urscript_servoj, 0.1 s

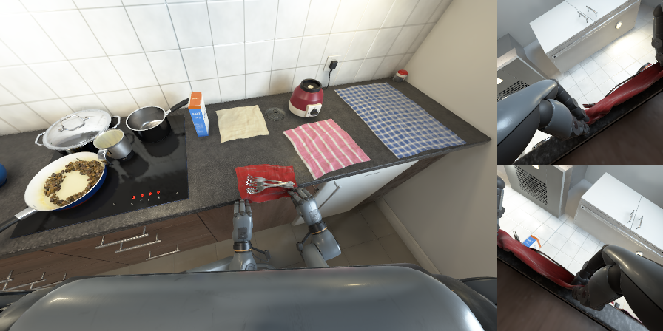R joints -31 12 -16 88 -11 51 15, 414 -189 889, 86 35 -36, 34 13 93, 0, tips 17 40 122, 24 53 125, 6 54 124, -13 48 121. L joints 1 20 -74 73 -106 -85 129, 378 3 888, 93 3 -36, -36 0 -93, 0, tips 16 -37 125, 24 -51 125, 6 -50 125, -13 -47 121. Torso joints 776. Base. Head -2 55. Camera 121 -3 1520, 57 -2 -82, -3 -100 0
servoj([-0.5385, 0.2101, -0.2869, 1.5415, -0.1977, 0.8926, 0.2589]) # right
rq_move(255) # right
set_thumb([0.017, 0.040, 0.122]) # right
set_index([0.024, 0.053, 0.125]) # right
set_middle([0.006, 0.054, 0.124]) # right
set_ring([-0.013, 0.048, 0.121]) # right
servoj([0.0113, 0.3509, -1.2876, 1.2779, -1.8475, -1.4903, 2.2482]) # left
rq_move(255) # left
set_thumb([0.016, -0.037, 0.125]) # left
set_index([0.024, -0.051, 0.125]) # left
set_middle([0.006, -0.050, 0.125]) # left
set_ring([-0.013, -0.047, 0.121]) # left
set_torso([0.776])
set_base([0.000, 0.000, 0.0000])
set_head([-0.0334, 0.9613])

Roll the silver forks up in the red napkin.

servoj([-0.5166, 0.2059, -0.2904, 1.5055, -0.1857, 0.9233, 0.2397]) # right
set_thumb([0.019, 0.053, 0.117]) # right
set_index([0.023, 0.044, 0.121]) # right
set_middle([0.006, 0.051, 0.123]) # right
set_ring([-0.013, 0.049, 0.121]) # right
servoj([0.0236, 0.3404, -1.2870, 1.2394, -1.8582, -1.5028, 2.2746]) # left
set_thumb([0.019, -0.059, 0.117]) # left
set_index([0.023, -0.039, 0.120]) # left
set_middle([0.006, -0.045, 0.123]) # left
set_ring([-0.013, -0.048, 0.120]) # left
